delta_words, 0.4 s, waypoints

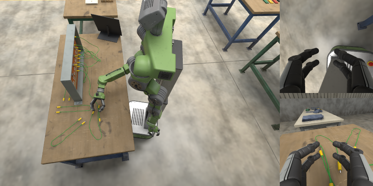R -262 1181 492, -12 35 -93, -99 0 13, 34, tips 18 -25 147, 18 25 146, -18 25 146, -18 -25 146. L 276 1541 405, 26 96 -15, -96 27 11, 40, tips 18 28 147, 18 -28 147, -18 -28 147, -18 28 147. Base. Camera 2112, 7 87 49, 100 -8 0

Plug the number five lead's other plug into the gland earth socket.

R right 14 down 16 near 40 tipnear 2 ccw 11 close 1t500500500i500500500m500500500r500499500 L right 0 open 1t500500500i500500500m500500500r500500500 B500500500
